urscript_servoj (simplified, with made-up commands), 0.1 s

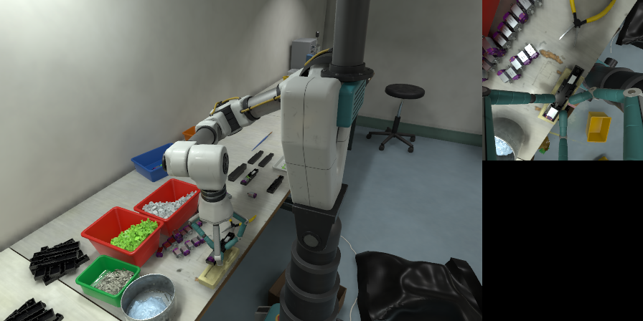R joints 65 8 -91 118 -115 99 109, 224 94 32, -3 -2 -100, -100 0 3, 26, tips 0 -21 167, 15 10 167, -15 10 166. Torso joints 327. Base. Camera -105 569 657, 42 -76 -50, -88 -47 -2
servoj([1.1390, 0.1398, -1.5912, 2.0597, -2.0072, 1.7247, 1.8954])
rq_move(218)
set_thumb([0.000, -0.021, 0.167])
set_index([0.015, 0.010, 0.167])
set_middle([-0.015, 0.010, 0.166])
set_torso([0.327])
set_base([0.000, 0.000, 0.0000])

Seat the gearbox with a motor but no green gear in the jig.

servoj([1.1206, 0.0936, -1.6054, 2.0257, -2.0298, 1.7184, 1.9085])
rq_move(239)
set_thumb([0.000, -0.018, 0.165])
set_index([0.015, 0.008, 0.167])
set_middle([-0.015, 0.009, 0.166])
set_base([0.000, 0.000, 0.0002])
